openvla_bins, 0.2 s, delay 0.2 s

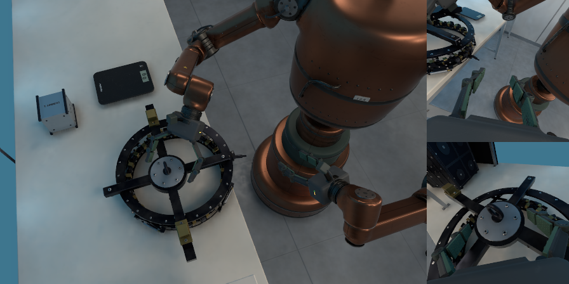R -138 92 1011, -37 92 15, -89 -39 23, 138. L 249 62 1008, -41 -35 84, 87 -43 24, 70. Camera 1035, 0 -49 -87

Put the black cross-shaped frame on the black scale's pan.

128 128 128 128 128 128 193 128 128 128 128 128 128 129
